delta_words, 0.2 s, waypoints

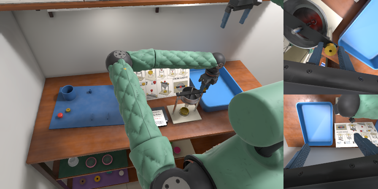R 455 405 831, 0 100 0, -91 0 -41, 110. L 404 771 738, 0 100 0, 83 0 56, 37. Base. Camera 1004, 3 75 66, 100 -4 0

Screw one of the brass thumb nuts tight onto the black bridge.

R right 0 tipaway 0 L up 1 away 1 ccw 28
